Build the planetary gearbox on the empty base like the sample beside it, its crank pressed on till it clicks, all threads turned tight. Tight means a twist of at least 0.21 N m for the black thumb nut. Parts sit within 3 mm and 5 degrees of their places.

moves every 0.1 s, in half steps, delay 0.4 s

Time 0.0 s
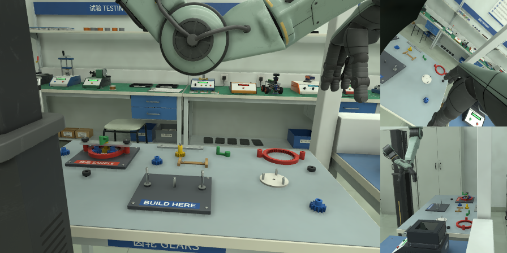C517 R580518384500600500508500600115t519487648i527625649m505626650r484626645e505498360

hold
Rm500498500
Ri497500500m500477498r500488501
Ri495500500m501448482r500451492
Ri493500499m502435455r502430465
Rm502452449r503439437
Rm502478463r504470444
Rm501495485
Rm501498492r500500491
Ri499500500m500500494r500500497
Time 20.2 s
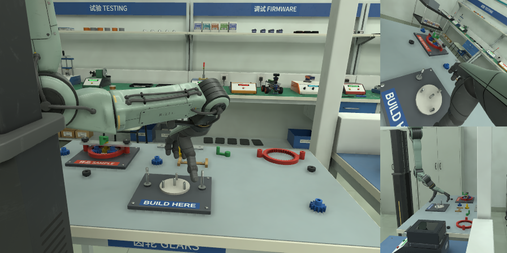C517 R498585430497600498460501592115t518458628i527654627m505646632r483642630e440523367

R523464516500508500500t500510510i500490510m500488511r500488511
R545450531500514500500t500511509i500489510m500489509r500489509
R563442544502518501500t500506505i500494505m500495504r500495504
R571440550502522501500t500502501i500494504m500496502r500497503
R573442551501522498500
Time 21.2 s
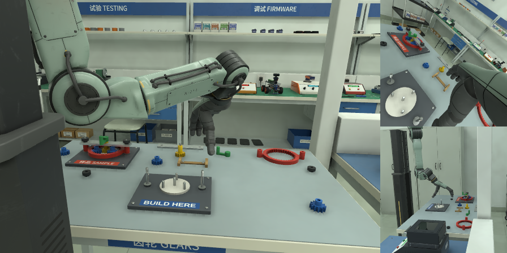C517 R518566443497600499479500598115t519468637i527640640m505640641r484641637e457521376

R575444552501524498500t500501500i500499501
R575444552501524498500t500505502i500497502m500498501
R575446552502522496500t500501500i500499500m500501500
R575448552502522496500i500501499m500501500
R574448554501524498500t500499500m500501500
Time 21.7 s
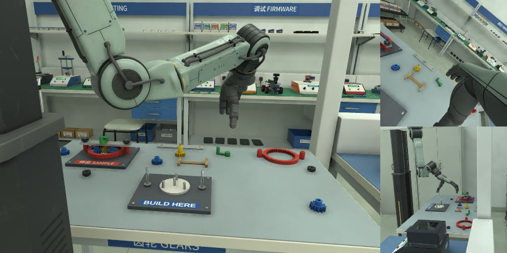C517 R539551457497600500502500600115t520471639i527639640m505640641r484640637e474514387

R574448554501524498500
R574448554502524496500
R576448553502524496500
R576448553502524496500
R576450555502524496500
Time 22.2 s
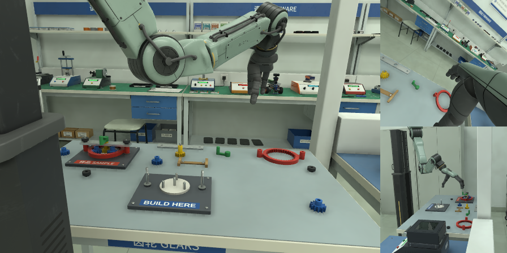C517 R560536472498600501525500597115t519473639i527639640m505640641r484640637e490502399

R576454555501522498500
R575458552499522497500
R562470542500520496500
R540490528502512496500
R520502514502506496500
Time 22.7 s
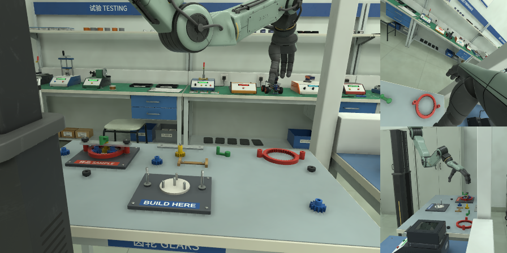C517 R581522487499600501546499589115t519473639i527639640m505640641r484640637e505483411

hold
R500504500
hold
hold
hold
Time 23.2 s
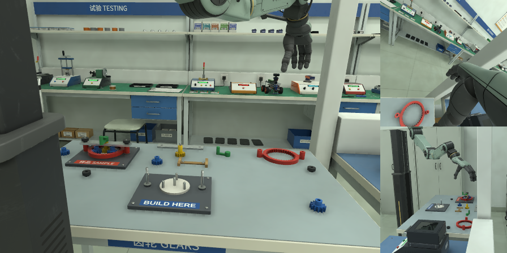C517 R594517495500600501557499582115t519473639i527639640m505640641r484640637e511471417

hold
R498504499
R498512499e500512500
R500520500e500522500
R500528500e502532501
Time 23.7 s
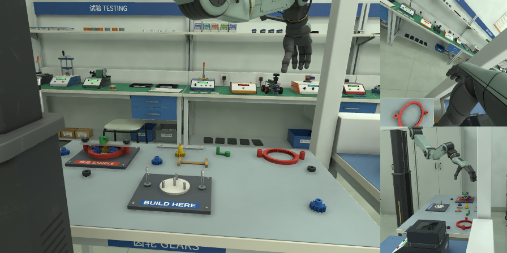C517 R594517495501600501557498582115t519473639i527639640m505640641r484640637e510471417

R500534500e500538500
R500542500e500540500
R500550500e500540500
R500548500e500540500
R500542500e500540500
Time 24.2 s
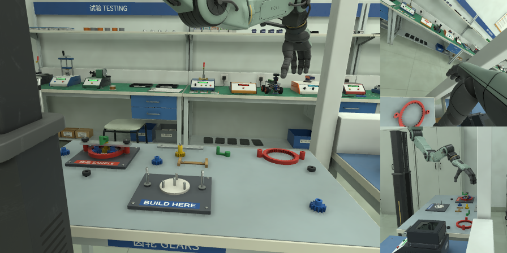C517 R594524495501600501557498582115t519473639i527639640m505640641r484640637e510478417

R500538500e500540500
R500538500e500540500
R500540500e500540500
R500540500e500542500
R498542499e500544500
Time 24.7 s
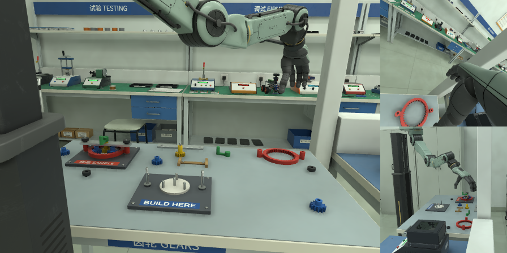C517 R594537495501600501557498582115t519473639i527639640m505640641r484640637e510489417

R498540499e500542500
R500538500e500538500
R500536500e500538500
R500538500e500540500
R500542500e500542500
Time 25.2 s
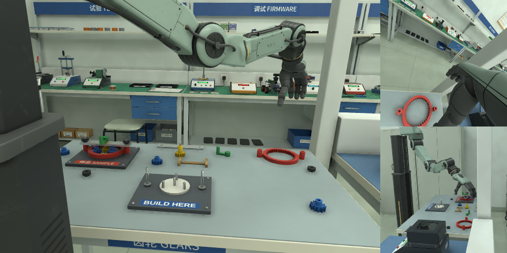C517 R594548495501600501557498582115t519473639i527639640m505640641r484640637e510501417

R500540500e500542500
R500540500e500542500
R500542500e500542500
R498542499e500542500
R500540500e500540500
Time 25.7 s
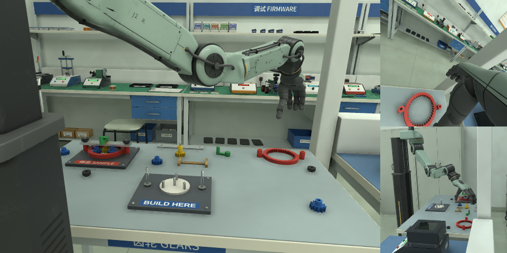C517 R594559495501600501557498582115t519473639i527639640m505640641r484640637e510512417

R500542500e500540500
R500540500e500540500
R500538500e500540500
R500538500e500542500
R498540499e500544500
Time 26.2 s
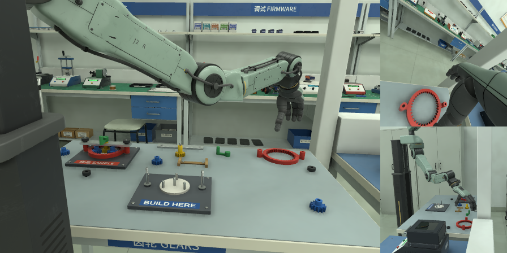C517 R594571495501600501557498582115t519473639i527639640m505640641r484640637e510524417

R498540499e500542500
R500536500e500538500
R500528500e502536501
R500520500e502528501
R500512500e500516500
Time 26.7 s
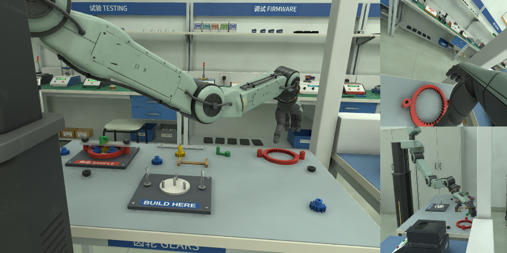C517 R594582495501600501557498582115t519473639i527639640m505640641r484640637e510535417

hold
hold
R497506501
R497512501
R500514500
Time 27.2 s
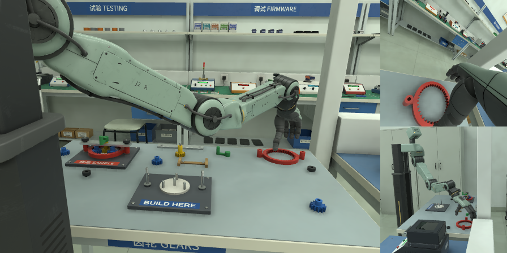C517 R594587495501600501557498582115t519473639i527639640m505640641r484640637e510542417

R500510500
R500506500
R500504500
R500504500
R500504500
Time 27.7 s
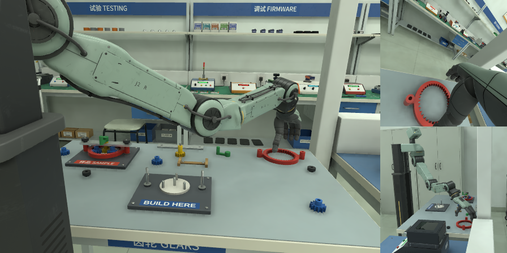C517 R594589495501600501557498582115t519473639i527639640m505640641r484640637e510542417

R500504500
hold
hold
hold
R498508499500502500500
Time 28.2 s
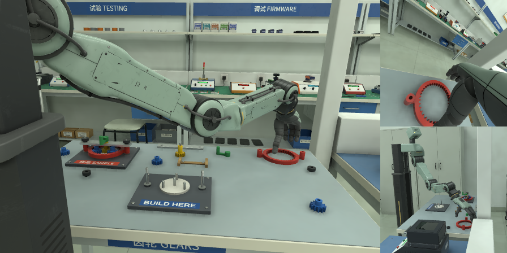C517 R594591495501600501557498582115t519473639i527639640m505640641r484640637e510542417

R496518498
R496530500
R497536501
R498532499
R500522500t500502501i500499501m500498501r500499501
R500514500t500505503i500495503m500495503r500495503
R500508500m500495504
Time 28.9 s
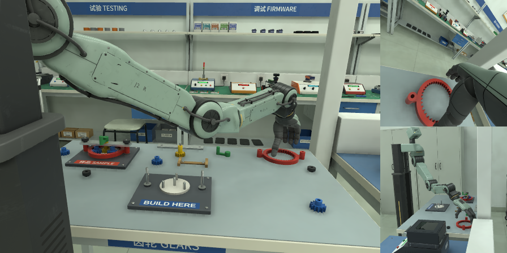C517 R593595495501600501557498582115t519473639i527639640m505640641r484640637e509543417

Rt500504502i500495503m500496503r500495503
Ri500496503m500495503r500496503
Rt500501501m500495503
Rt500501501i500496503m500495503r500496503
Rt500503502i500495503m500495503r500495503
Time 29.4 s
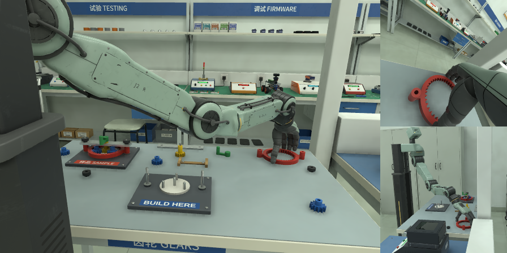C517 R593600495501600501557498582115t519477642i527635643m505635644r484636639e509543417

Rt500505503i500494503m500494503r500495503
Rt500504501i500497501m500498500r500494502
Rt500510502i500495501m500498499
Rt501516504i500492502m500496500
Ri500491503
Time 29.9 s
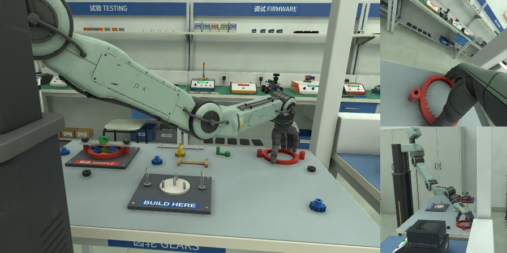C517 R593600495501600502557498582115t519479643i527631647m505630648r484629644e509544417

Rt500513503i500489503m500493501r500497501
Rt499512503
hold
R500492500e499496497
R500478500e497480496
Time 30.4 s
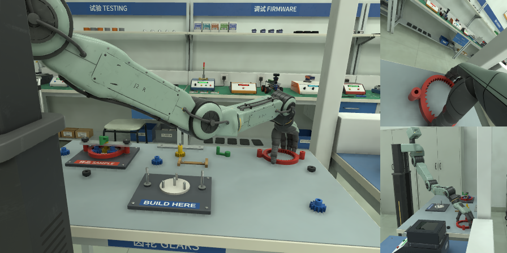C517 R593600495501600501557498582115t520482645i527631646m505631648r484625645e509543417

R500460500e499466497
R500446500t497512502e498460499
R500450500e500462500
R500460500e500464500
R500466500e500464500
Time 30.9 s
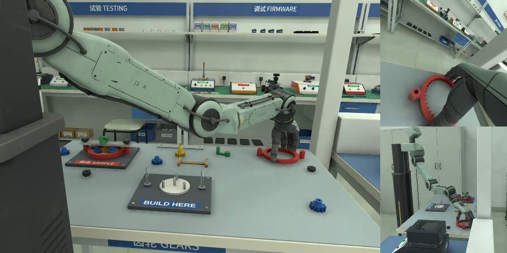C517 R593597495501600501557499582115t520482645i528631646m505631647r484625646e509539417

R500466500e500464500
R498464499t497510502i499488504m500492502e500464500
R498472499e498462499
Re500476500
R499498502
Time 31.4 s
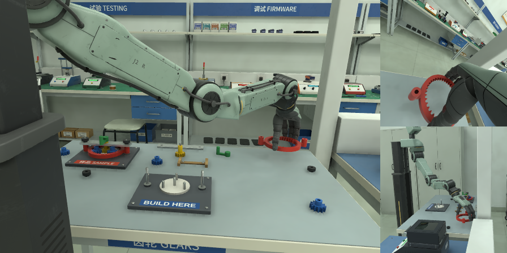C517 R593585495501600501557498582115t520483645i528631646m505631647r484625645e509529417

hold
hold
hold
B499500500
B492500500
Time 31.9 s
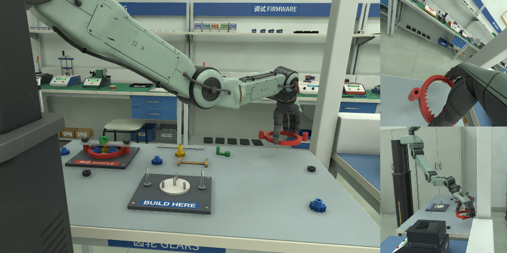C517 R593580495501600501557499582115t519483645i527631646m505631648r484625645e509524417

Rt497510501r501497501 B479500500
B465500500
B457500500
B455500500
R500498500502500501500 B458500501
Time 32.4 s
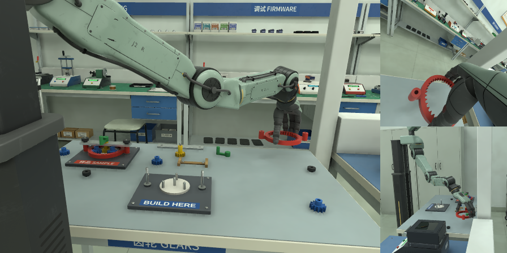C517 R593581493501600501557499582115t519482645i527631646m505631648r484625646e509524412

B468500501
B482500500
hold
hold
Rt498508502i499487504
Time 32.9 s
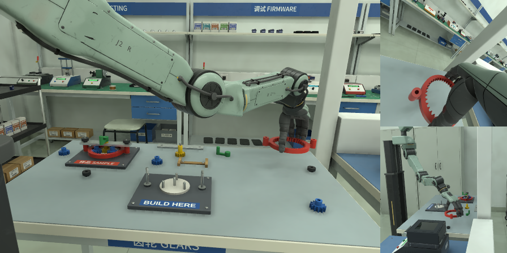C517 R591580469501600502557498582115t519483645i527631646m505631648r484625646e507524390

hold
R500496496
hold
hold
hold
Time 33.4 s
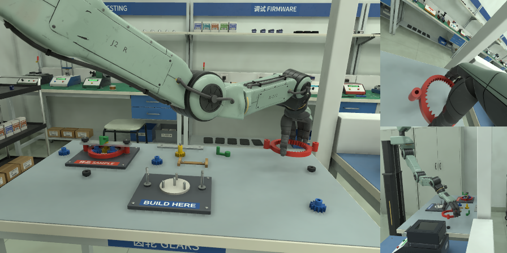C517 R591580468501600502557498582115t519482645i527631646m505631648r484625646e507524389

hold
hold
R495484497
R488474497
R472476489
